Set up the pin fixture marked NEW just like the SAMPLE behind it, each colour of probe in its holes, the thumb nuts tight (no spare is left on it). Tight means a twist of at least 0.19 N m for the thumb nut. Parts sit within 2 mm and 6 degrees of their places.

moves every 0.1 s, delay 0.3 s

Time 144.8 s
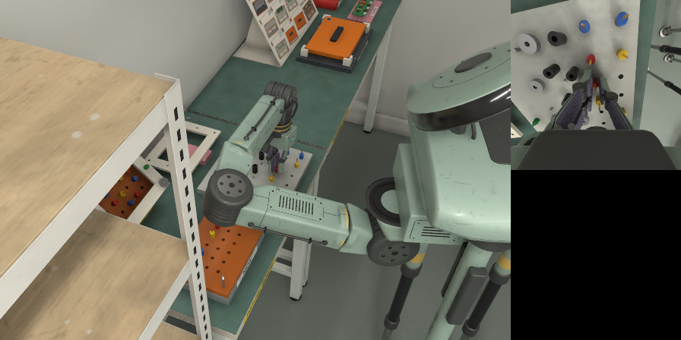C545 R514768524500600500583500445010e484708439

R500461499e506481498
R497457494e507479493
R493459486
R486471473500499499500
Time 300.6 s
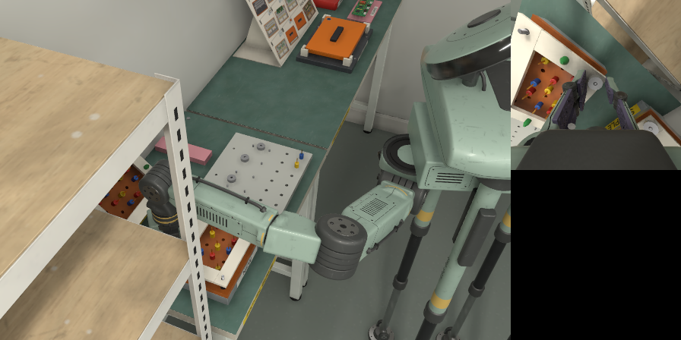C545 R452754437500600500410500457032e535700401

hold
hold
hold
hold
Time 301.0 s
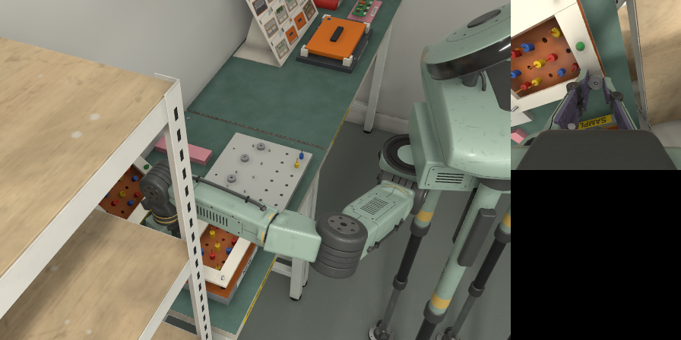C545 R452753437500600500430500429023e536699402

R500500500500523500490
R500500500500545500500e498509497
R500500500500556500500
R500500500500557500500e498511497
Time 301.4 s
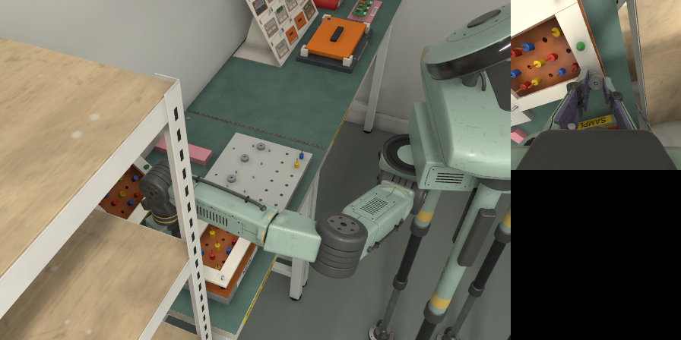C545 R452754437500600500423500437023e535700401

R499500500500556500500
R499500500500556500500e498510498
R499500500500557500500
R499500500500557500500e498508499
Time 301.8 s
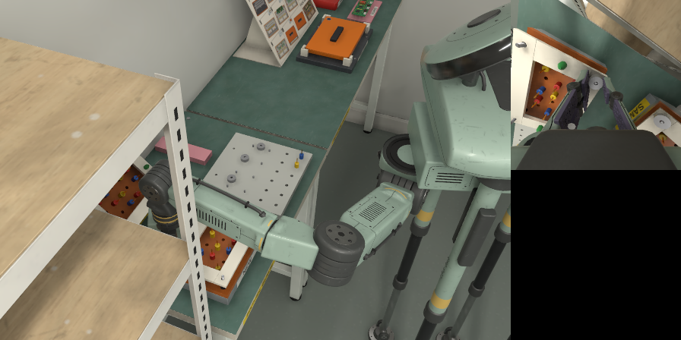C545 R452754437500600500401500512022e534704400

R499500500500556500500
R499500500500556500500e498509499
R499500500500556501500
R499500500500557501500e498507499
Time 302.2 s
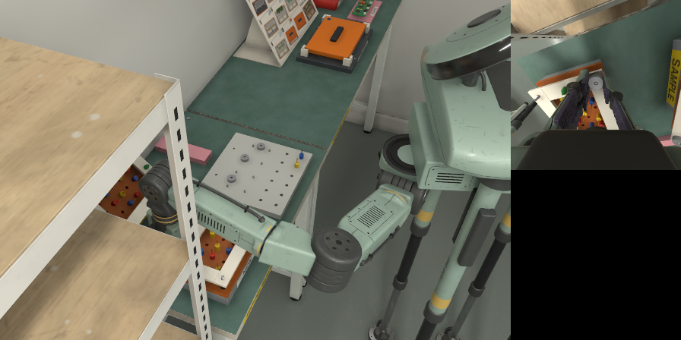C545 R453754437500600500440500580022e533708400

R500500500500557500500
R500500500501556500500e499506499
R500500501501556500500e501498500
R500500500500556500500e503493500
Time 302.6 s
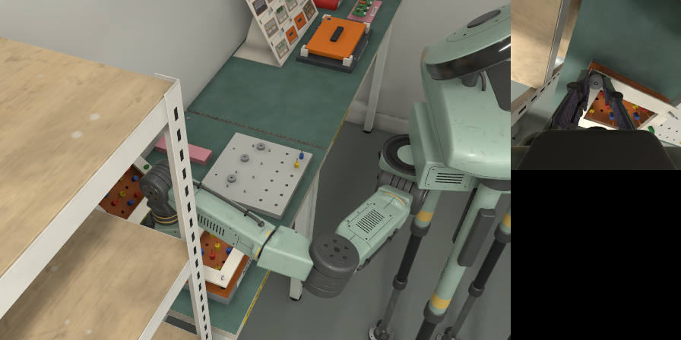C545 R453754436500600500517500599022e532712399

R500500500500557500500
R500500500500556500500e500504499
R500500500500557500500
R500500500500555500500e502495500
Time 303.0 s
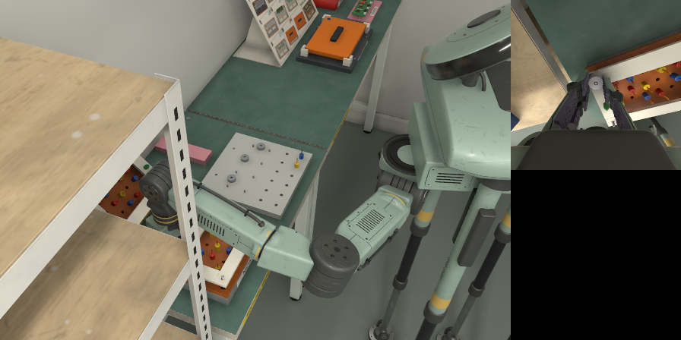C545 R452754436500600500582500557022e533711399

R500500500500555500500e503493500
R500500500500555500500e501498500
R500500500500556500500
R500500500500557500500e499507499
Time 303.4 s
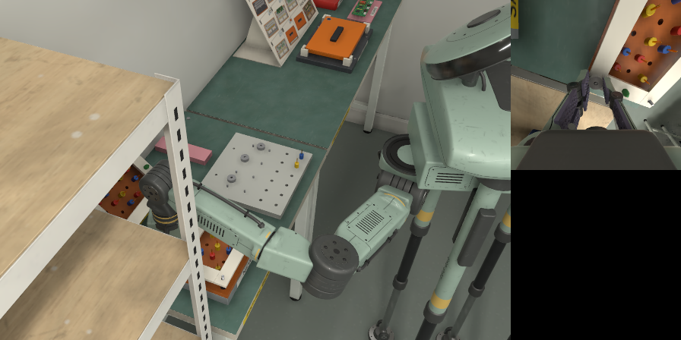C545 R452754436500600500598500479022e533711399

R500500500500557500500e502495500
R500500500500556500500e503493500
R500500500500555500500e500499500
R500500500500552500510
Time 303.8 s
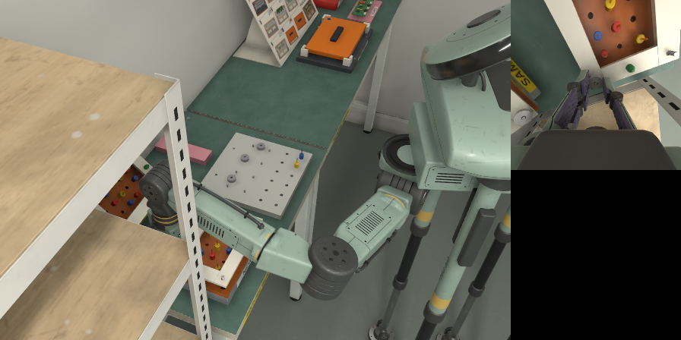C545 R452754436500600500552500414022e533712399

R500500500500537500509
R500500500500514500500
R500500500500482500500e502496500
R500500500500458500500
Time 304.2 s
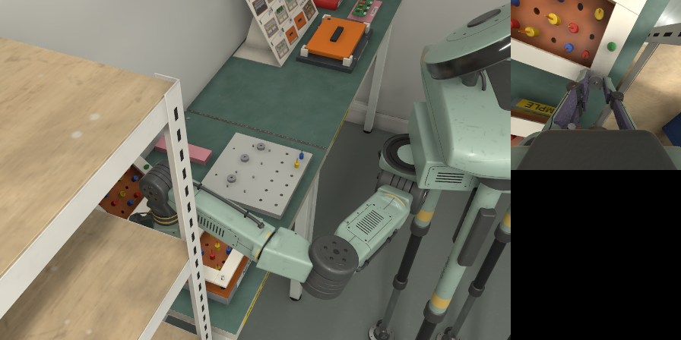C545 R452754436500600500485500401029e532713399

R501500499500445500500e502490501
R500500500500444500500
R500500500500443500500e503490501
R500500500500444500500
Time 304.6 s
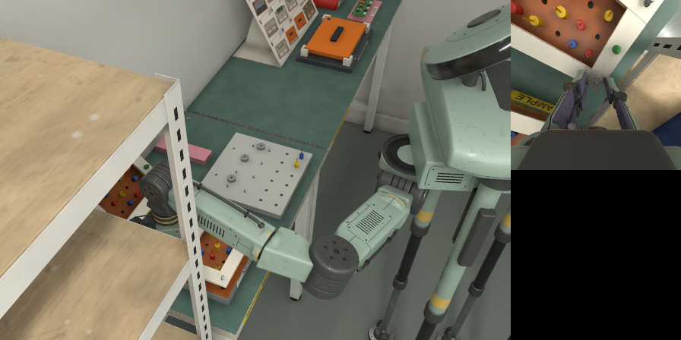C545 R452754436500600500530500405032e533711399

R500500500500444500500e504489501
R501500501501443500500
R500499500500444500500e503489502
R500500500500444500500
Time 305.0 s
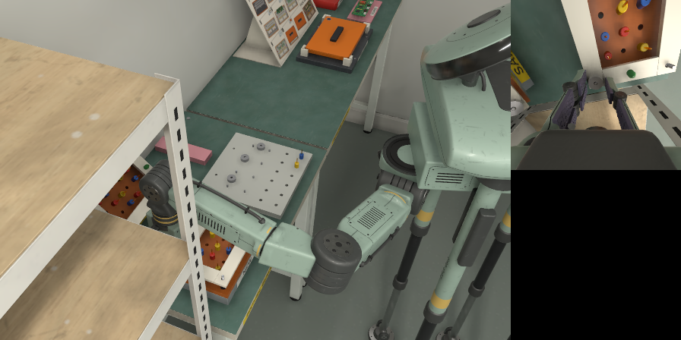C545 R452754436500600500590500457032e534707400

R500500500500444500500e502488503
R500500500501444500500
R500499500500443500500e503487504
R500500500500444500500e501495502
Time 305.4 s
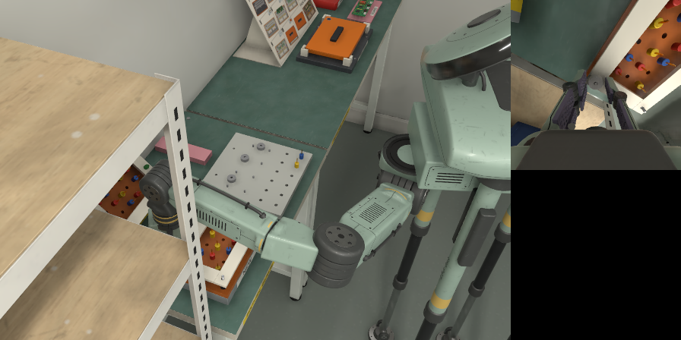C545 R453754437500600500594500535032e535703400

R500500500500444500500
R500500500501445500500
R500500500500444500500e499501500
R500500500500443500500
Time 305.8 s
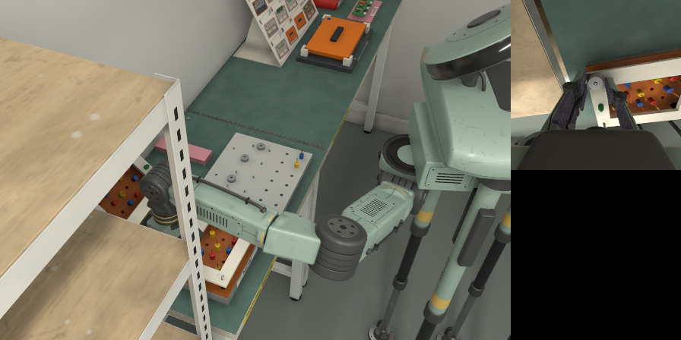C545 R453754437500600500539500592032e535700401

R499500500500445500500
R499500500500443500500e499501500
R500500500500443500500
R500501500501445500500
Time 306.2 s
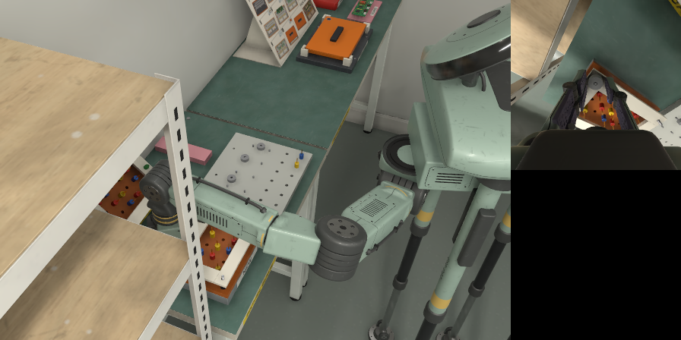C545 R452754436500600500461500592032e536699401

R500500500500444500500e500502499
R500499500500444500500
R500500500500444500500
R500500499500444500500
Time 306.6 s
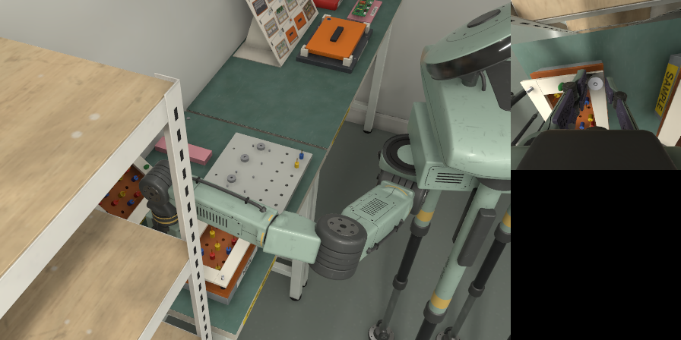C545 R452754436500600500406500535032e535700401

R500500500500443500500
R500500500500447500483e503489504
R500500500500464500500
R500500500500484500500
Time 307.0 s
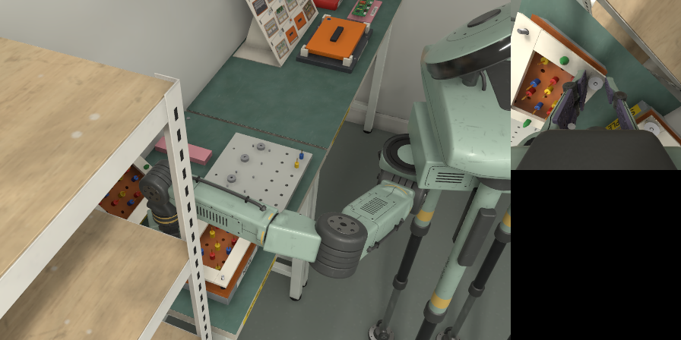C545 R452754436500600500410500457032e536698402

R500500500500495500500
hold
hold
hold
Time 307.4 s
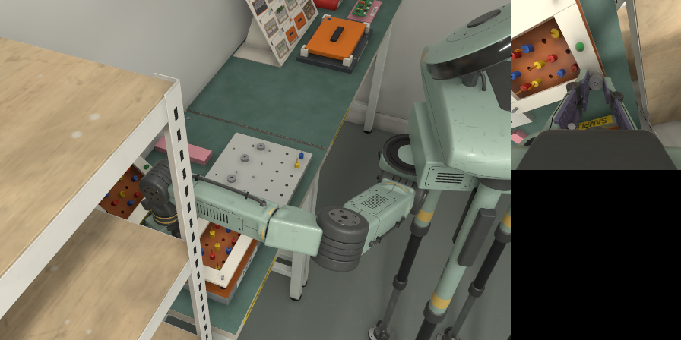C545 R452754437500600500430500429023e536696403

hold
R500500500500523500500
R500500500500545500500e498510496
R500500500500555500500
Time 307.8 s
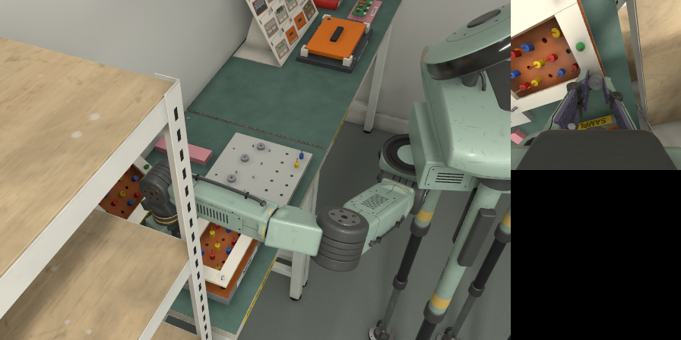C545 R452754437500600500430500429022e536696403

R499500500500556500500e498510497
R499500500501557500500
R499500500500555500500
R500500500500556500500e498511497
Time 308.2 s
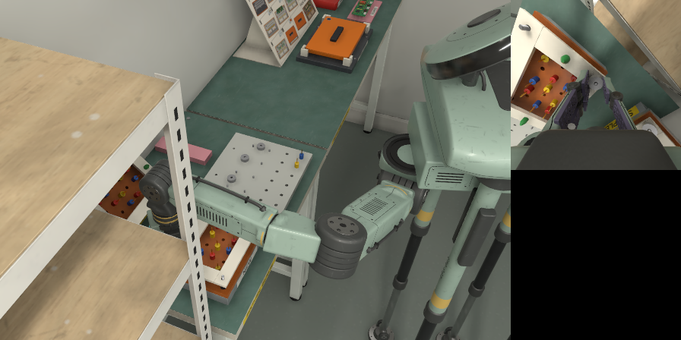C545 R452754437500600500400500493022e535700401

R500500500500555500500
R500500500500557500500e498509498
R500500500500555500500
R500500500500555500500e498508499
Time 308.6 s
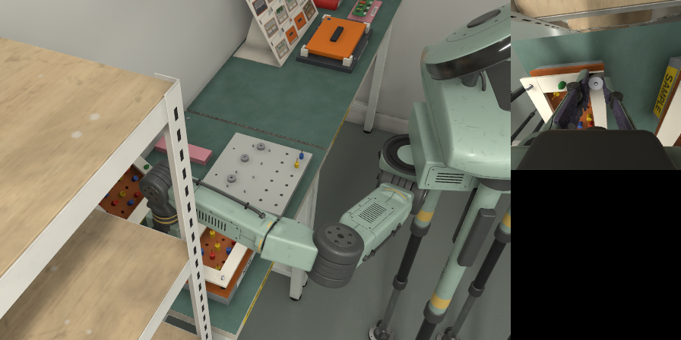C545 R452754436500600500426500567022e534705400

R500500500500556500500
R500500500500557500500e498508499
R500500500500556500500
R500500500501555500500e498508499
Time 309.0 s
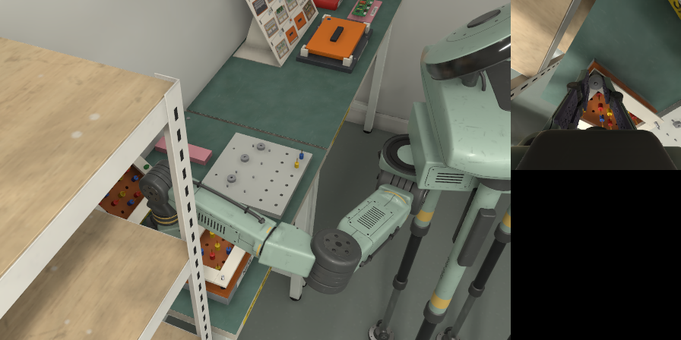C545 R452754436500600500496500600022e533709399

R500500500501556500500
R500500500500556500500e500505499
R500500500500557500500e502494500
R500500500500556500500e503492500
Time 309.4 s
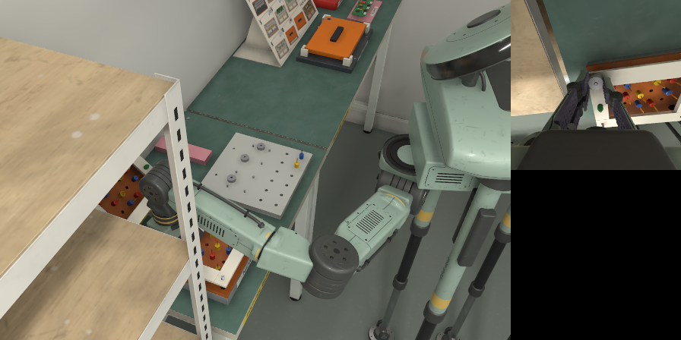C545 R452754436500600500569500573022e532713399

R500500500500556500500
R500500500500555500500e498506500
R500500500500556500500e498506500
R500500500500556500500e502495500
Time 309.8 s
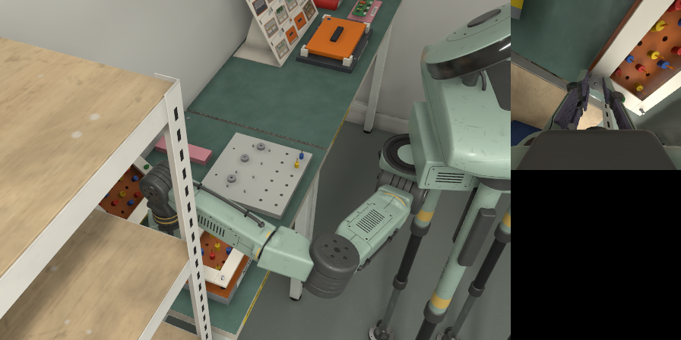C545 R452754436500600500600500500022e533712399

R500500500500556500500e503492500
R500500500500556500500
R500500500500556500500e500506499
R500500500500556500500
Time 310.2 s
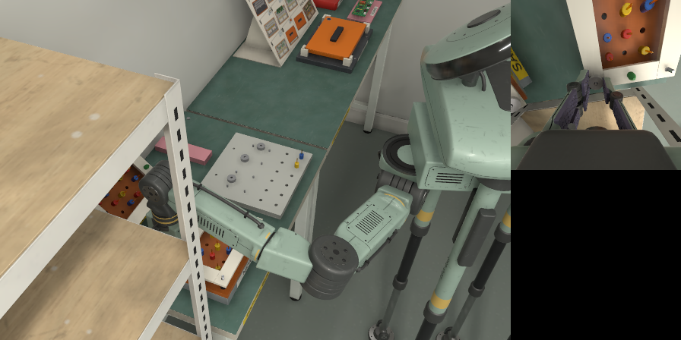C545 R452754436500600500569500428022e533711399

R500500499500552500510e498505500
R500500499500536500509
R500500499500514500500
R500500499500482500500
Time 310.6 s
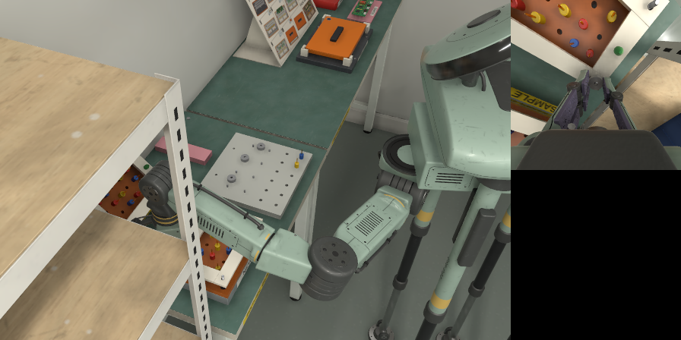C545 R452754436500600500498500400022e532714399

R500500500500457500500e502494500
R500500500500445500500
R501500500500443500500e503491500
R501500500500443500500
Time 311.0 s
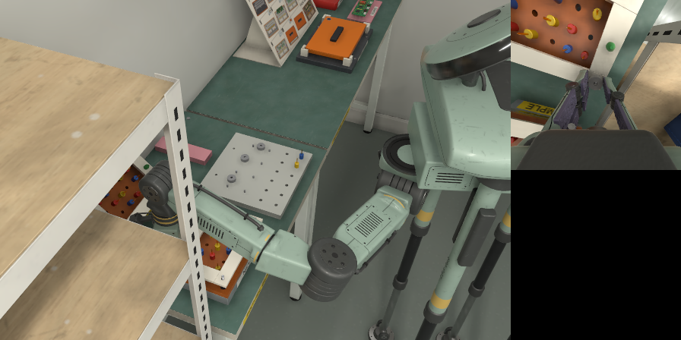C545 R452754436500600500513500401031e532713399

R500499500500442500500e503490501
R500500501500443500500
R500500500500443500500e503491501
R500500501500444500500
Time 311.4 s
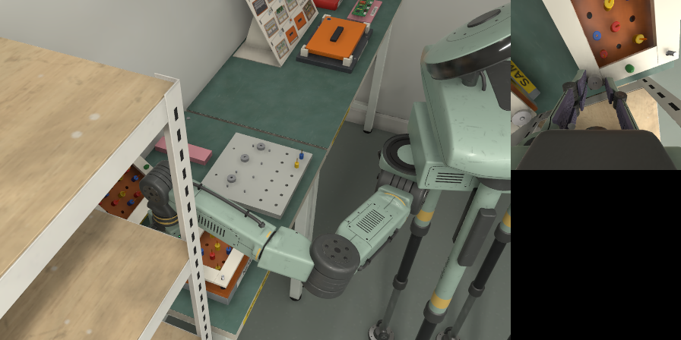C545 R453754436500600500582500442032e533710399

R500500500500443500500e503489502
R500500501500443500500
R500499500500443500500e503488502
R500500500501443500500
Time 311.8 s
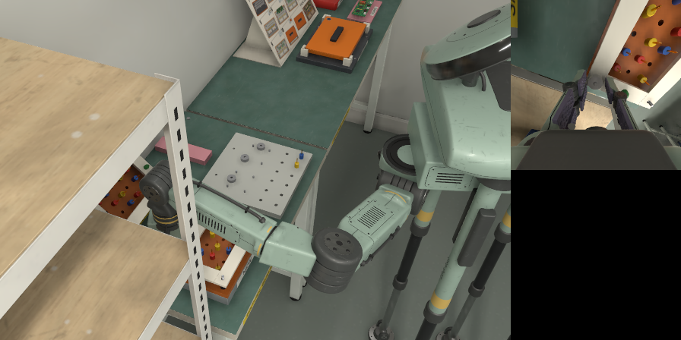C545 R453754436500600500598500520032e534706400

R499500500500443500500e503488503
R500501500500443500500
R500499500500443500500
R500500500500442500500e500500500
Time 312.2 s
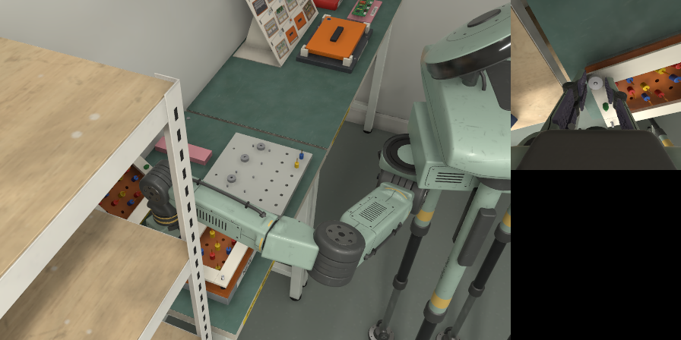C545 R453754436500600500553500585032e535702401

R499500500500442500500
R499500500500444500500
R500499500500444500500e500500500
R500500500500443500500
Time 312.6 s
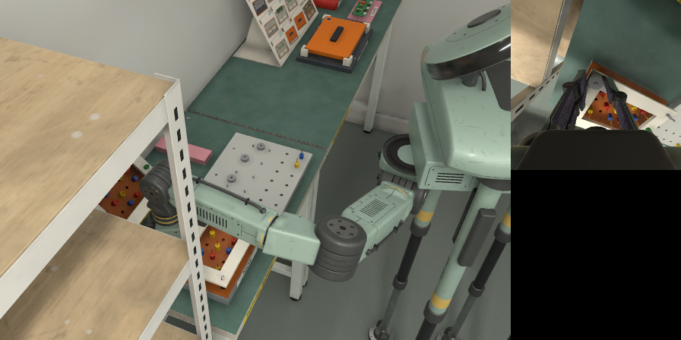C545 R452754437500600500473500596032e535700401

R500501500500443500500e500502499
R500500499500443500500
R500500500500446500483
R500500500500463500500
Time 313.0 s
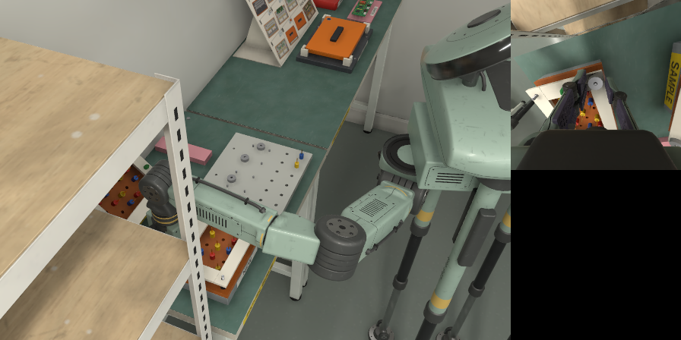C545 R452754436500600500412500547032e535700401

R500500500500484500500
hold
R500500500500499500500
hold
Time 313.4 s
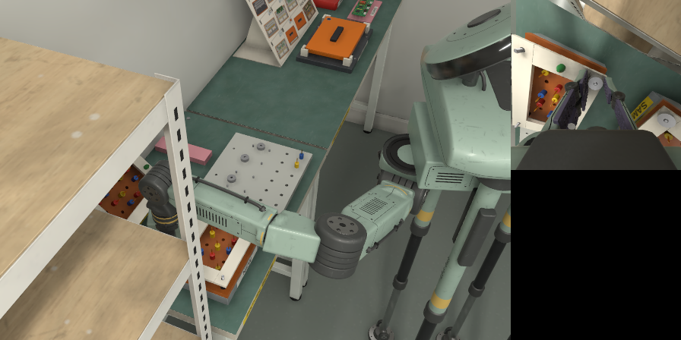C545 R452754436500600500400500495023e535699402

hold
hold
R500500500500500500490
hold
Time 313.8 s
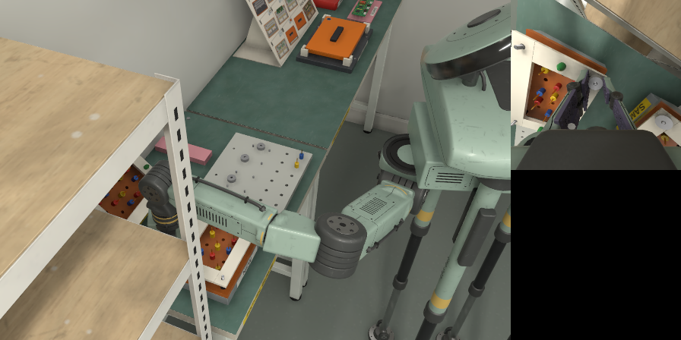C545 R452754436500600500400500494022e535699402

hold
R500500500500521500500
R500500500500543500500
R500500500500552500500e498511497
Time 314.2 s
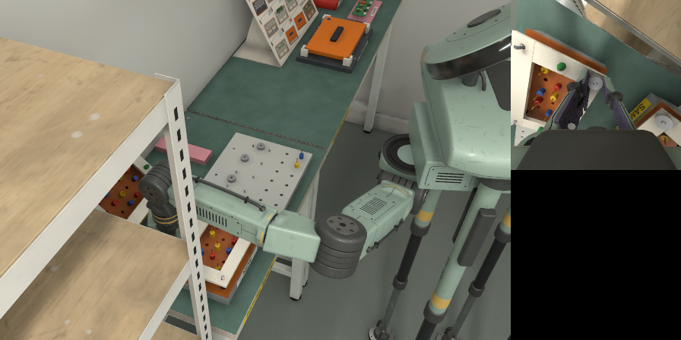C545 R452754436500600500400500494022e535699402

R500500500500554500500
R500500500500553500500e498509498
R500500500500553500500
R500500500500554500500e498509498
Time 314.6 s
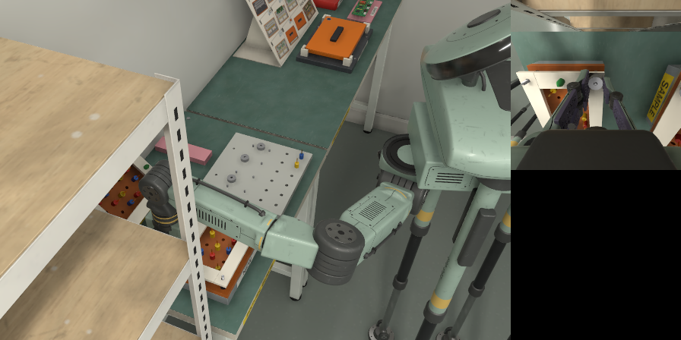C545 R452754437500600500418500558022e534704401

R500500500500554500500
R500499500501553500500e499508498
R500499500500554500500
R500500500500553500500e499507499
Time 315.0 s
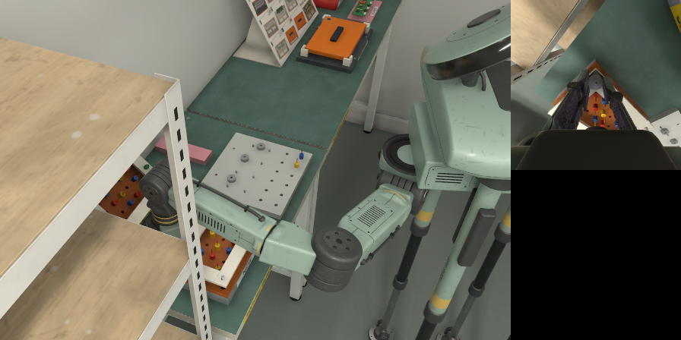C545 R452754437500600500481500598022e533708400

R500500500500553500500
R500500500500554500500e499507499
R500499499500553500500
R500499500500553500500e501503499
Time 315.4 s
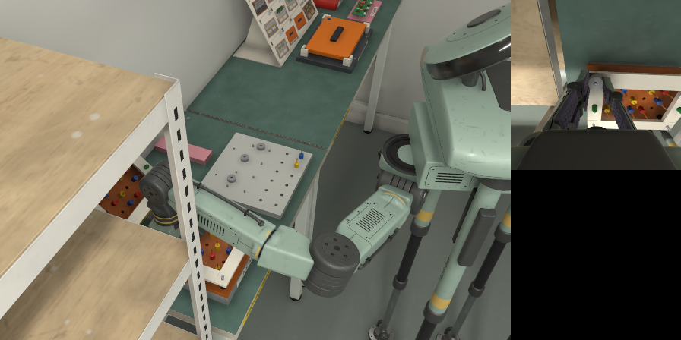C545 R453754437500600500555500584022e533711399

R500499500500552500500e503493500
R500499500501542500500e504491500
R500499500501533500500
R500499500500528500500
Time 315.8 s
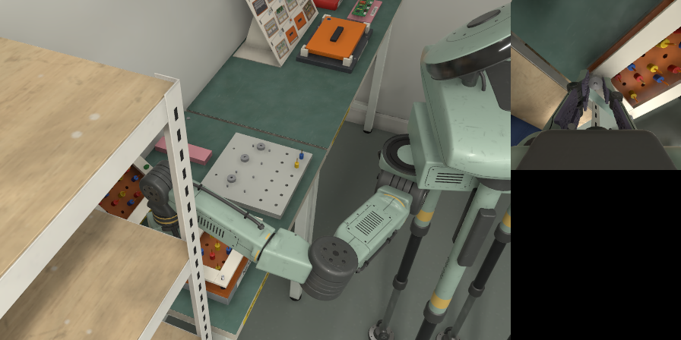C545 R453754436500600500597500524022e533712399

R500499500500525500500
R500499500500520500500e500501500
R500499500500514500500
R500500500500500500500
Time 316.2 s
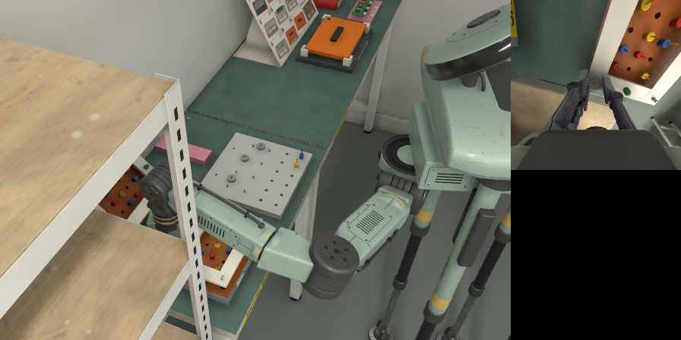C545 R453754436500600500598500482022e533712399

hold
hold
hold
hold
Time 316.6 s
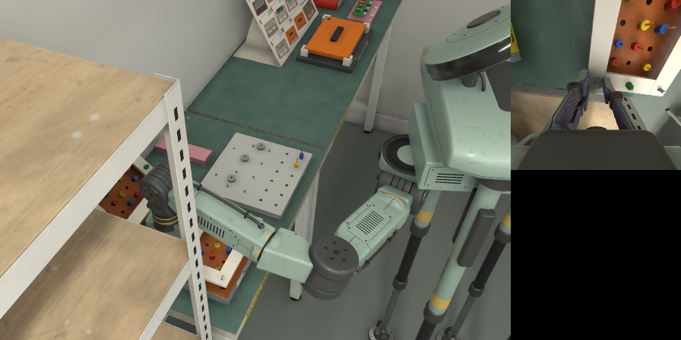C545 R452754436500600500597500475022e533712399

R500500500500499500512
hold
hold
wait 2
R500495500
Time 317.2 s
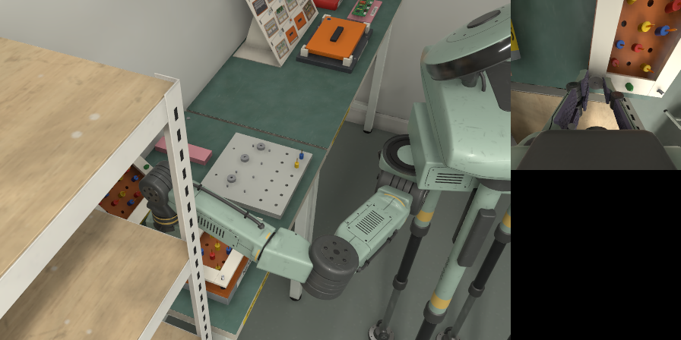C545 R452754436500600500597500475030e533712399

R500488500
R503481506500498500500
R506477515500494500497
R510481528500486500500e497485507
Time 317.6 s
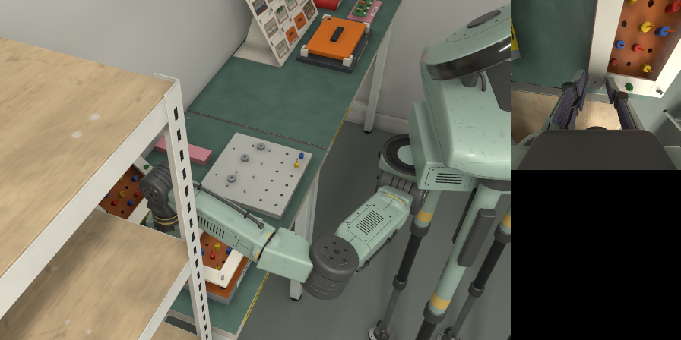C545 R452753436500600500597500476034e532711399

R515490541500478500500e497486507
R518498550500473500500e495489508
R519500553500472500500e492489511
R520500555501471499500e491488513
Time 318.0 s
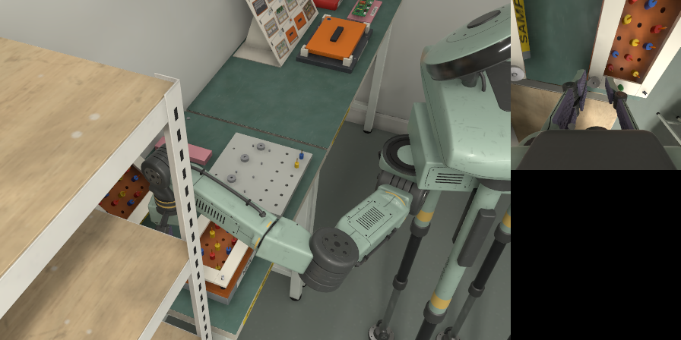C545 R456745445500600500599500490031e532706402

R519500554501472499500e490485516
R519500552501472499500e489485518
R519500554501472500500e488484521
R519500553500472500500e483494521
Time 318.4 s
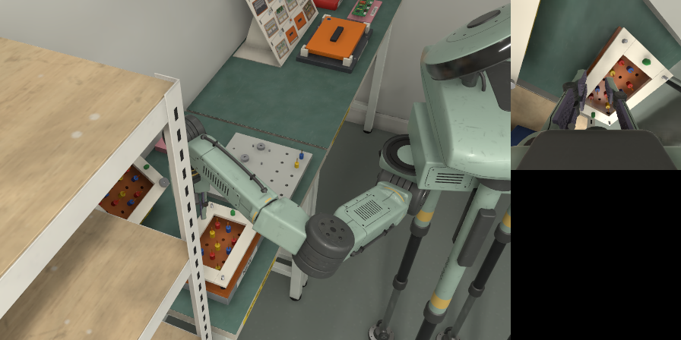C545 R464745467500600500596500529031e528701407

R519500553500472500500e479499524
R519500553501472500500e480498526
R519500554501472500500e478501529
R520499554501472499500
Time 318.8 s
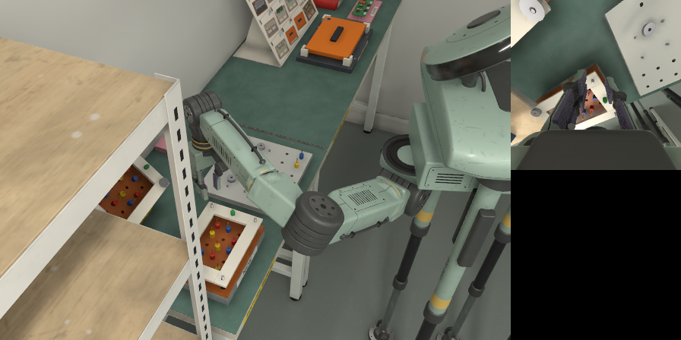C545 R472745489500600499576501564031e521697416

R519500553501472499500e479501534
R519500553501471500500e480500537
R519500553500472500500e479505539
R517503548500473500500e482506537
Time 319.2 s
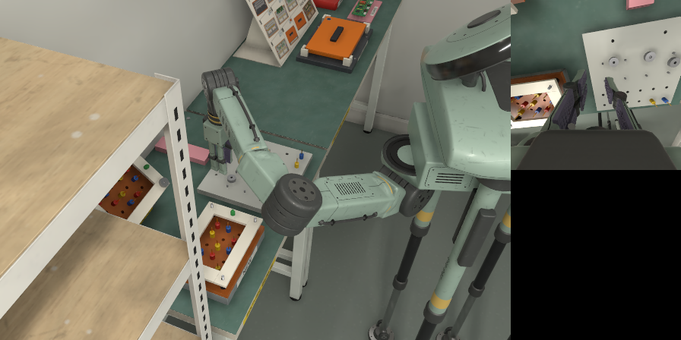C545 R480745511500600500545500589031e513696430

R514508538501476500500
R509517526501483500500
R507526517
R504533509
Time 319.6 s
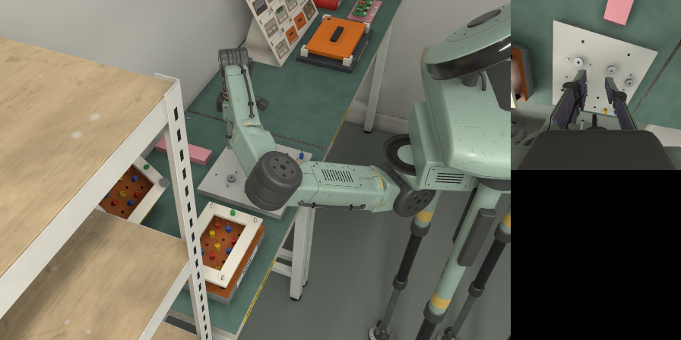C545 R488746531500600499508501600031e506697445

R501533504
R500528501e497510499
R500519500
R500510499
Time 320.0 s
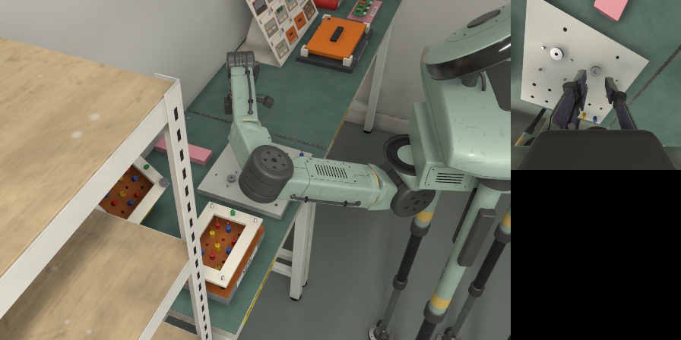C545 R490757538500600500497500600031e503702449

R500504499
hold
hold
hold
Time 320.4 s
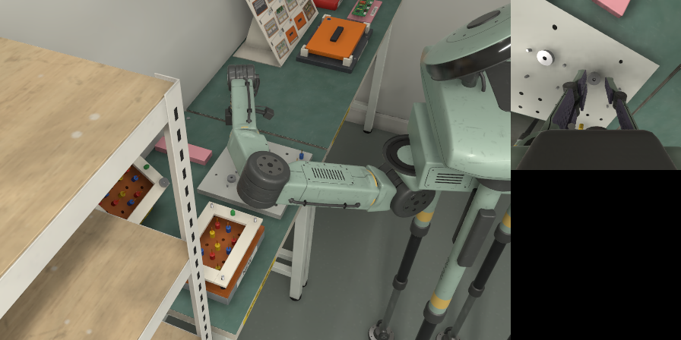C545 R490764538500600500497500600031e503704448

R501505499
R503510499
R502512499
R501509499
R500506500
